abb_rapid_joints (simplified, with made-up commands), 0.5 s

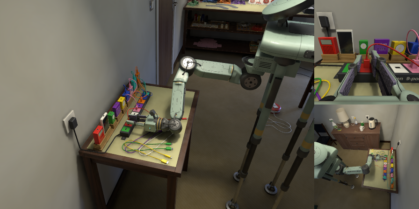R joints -12 100 -122 100 11 -95 -56, 751 451 62, 98 19 -4, 19 -98 0, 25. Torso joints 604. Base. Camera 200 1275 872, 35 -73 -58, -90 -43 0
MoveAbsJ [-12.4,99.9,-122.3,99.8,11.1,-94.6,-56.2], v10, fine, tool0;
g_MoveTo 25.1;
Set_torso [604.1];
Set_base [0.0,0.0,0.0];

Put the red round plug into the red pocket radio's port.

MoveAbsJ [-10.9,104.6,-117.9,109.0,17.6,-98.5,-58.0], v150, fine, tool0;
g_MoveTo 60.2;
Set_base [0.0,0.1,0.0];
